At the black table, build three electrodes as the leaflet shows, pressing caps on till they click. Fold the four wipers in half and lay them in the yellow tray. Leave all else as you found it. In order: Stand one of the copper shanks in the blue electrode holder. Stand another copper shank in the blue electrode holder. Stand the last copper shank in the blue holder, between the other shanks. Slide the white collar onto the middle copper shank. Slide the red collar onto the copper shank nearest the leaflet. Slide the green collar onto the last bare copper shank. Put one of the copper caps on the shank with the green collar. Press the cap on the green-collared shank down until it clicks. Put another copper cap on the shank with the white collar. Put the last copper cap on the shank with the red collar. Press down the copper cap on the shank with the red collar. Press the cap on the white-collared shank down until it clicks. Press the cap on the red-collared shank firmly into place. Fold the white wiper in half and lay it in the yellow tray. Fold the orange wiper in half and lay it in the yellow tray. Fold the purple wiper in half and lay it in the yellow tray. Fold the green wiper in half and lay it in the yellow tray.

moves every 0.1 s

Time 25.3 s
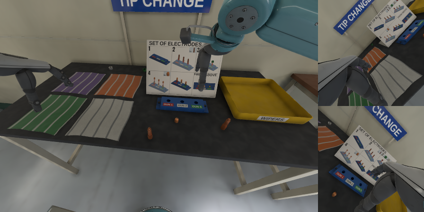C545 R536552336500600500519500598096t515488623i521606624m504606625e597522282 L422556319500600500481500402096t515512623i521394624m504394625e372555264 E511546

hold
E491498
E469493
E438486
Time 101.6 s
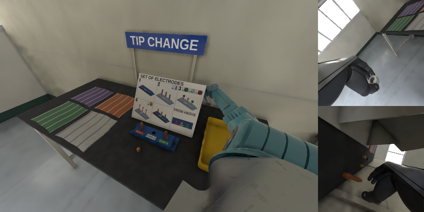C537 R554610440496550587400492499035t515522624i521572625m504572625e579578331 L361573220500600500582500443021t515472624i521435625m504436625e401558144 E451537

R492503506
R494502505
R495502503
hold
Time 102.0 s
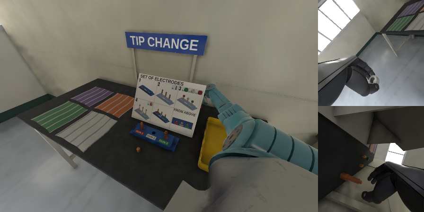C537 R551611442496550587400492499035t515522624i521572625m504572625e576577333 L361573220500600500582500443021t515472624i521435625m504436625e401558144 E451537

hold
hold
R500502501
R499505501
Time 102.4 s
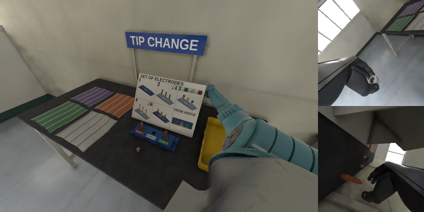C537 R550612443496550587400492499035t515522624i521572625m504572625e575577333 L361573220500600500582500443021t515472624i521435625m504436625e401558144 E451537

R498508500
R499509499
R499511500
R499513500
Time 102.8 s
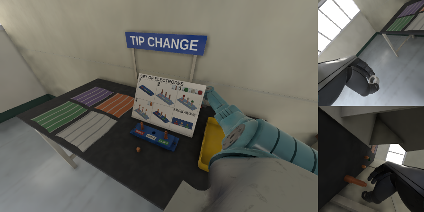C537 R550616443496550587400492499035t515522624i521572625m504572625e573579334 L361573220500600500582500443021t515472624i521435625m504436625e401558144 E451537

R499513500
R500512500
R500510500
R500509500
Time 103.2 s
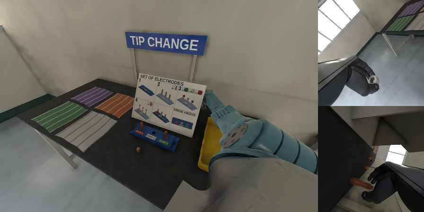C537 R550621442495550587400492499035t515522624i521572625m504572625e569579335 L361573220500600500582500443021t515472624i521435625m504436625e401558144 E451537

R500507500
R500505500
hold
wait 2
R499500500t500505500i500494500m500494500
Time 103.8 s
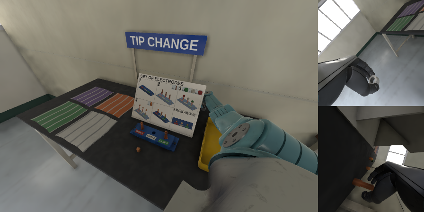C537 R550623442496550587400492499035t515522624i521572625m504572625e568579336 L361573220500600500582500443021t515472624i521435625m504436625e401558144 E451537

R499500501t500511500i500489500m500489500
Rt500511500i500488500m500488500
Rt500510500i500494500m500495500
Rt500503500i500495500m500495500
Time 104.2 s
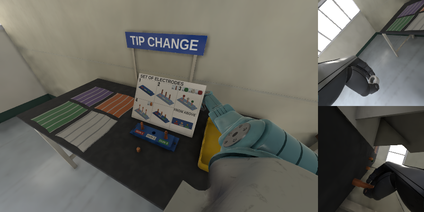C537 R549623443496550587400492499014t515533624i521561626m504561626e567579336 L361573220500600500582500443021t515472624i521435625m504436625e401558144 E451537

Rt500500499i500498499m500498499
Rt501506498i499493498m500495498
R500500500t501514495i499490496m500495497
Rt502517494i499490496m500495497
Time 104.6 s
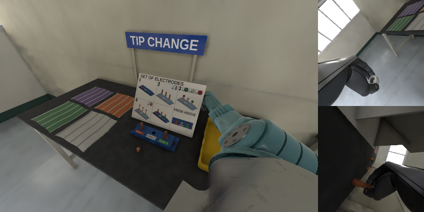C537 R549623443496550587400492499011t515533624i521558625m504559625e567579336 L361573220500600500582500443021t515472624i521435625m504436625e401558144 E451537

Rt501517494i499490496m500494498
hold
hold
R500496500
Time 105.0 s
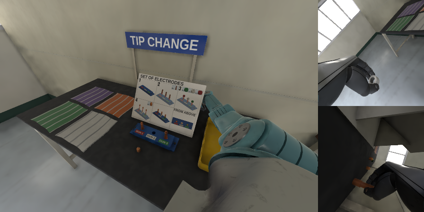C537 R549623443496550586400492499010t515534624i520558625m503559625e567579336 L361573220500600500582500443021t515472624i521435625m504436625e401558144 E451537

R500493500 Lt502488497m500505499
R500489500
R500488500
R500487500
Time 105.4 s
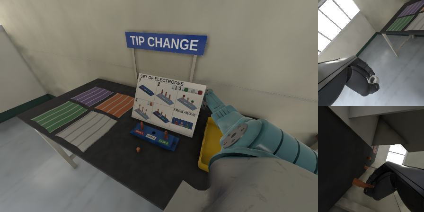C537 R549619443496550586400492499010t515534624i520558625m503559625e570579335 L361573220500600500582500443021t515472624i520435625m504436626e401558144 E451537

R500488500
R500490500
R500493500
hold
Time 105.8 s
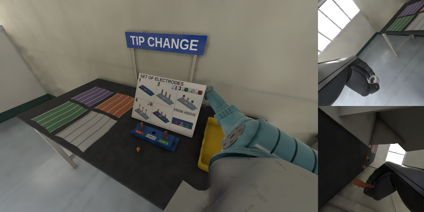C537 R549615443496550586400492500010t515534624i520558625m503559625e573579334 L361573220500600500582500443021t515472624i520435625m504436626e401558144 E451537

R500499499
hold
hold
hold
